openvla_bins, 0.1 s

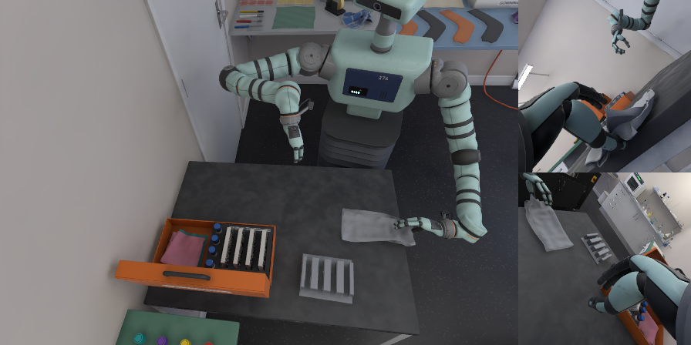R 127 -61 1011, 8 59 81, 13 80 -59, 24, tips 13 21 105, 18 57 105, 4 58 105. L 492 195 1021, -73 37 57, 68 46 58, 63, tips 13 -2 104, 18 -77 106, 4 -78 106. Base. Camera 1010, -8 -59 -80

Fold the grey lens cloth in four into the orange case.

128 128 128 128 128 128 77 128 128 128 128 128 128 128 128 128 129 128 128 128 128 128 171 128 128 128 128 129 128 128 128 128 128 128 128
